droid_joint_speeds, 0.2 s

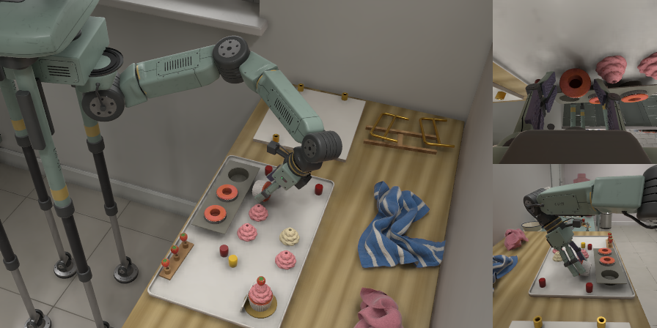R joints -17 107 104 73 53 111 150, 689 -143 864, -50 23 -84, -42 -91 0, 66. Torso joints 590. Camera 783 -1217 1940, -10 73 -68, 99 14 0

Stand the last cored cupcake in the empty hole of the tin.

[0.00, -0.01, 0.01, 0.00, 0.01, 0.00, 0.00, 0.45, 0.000]
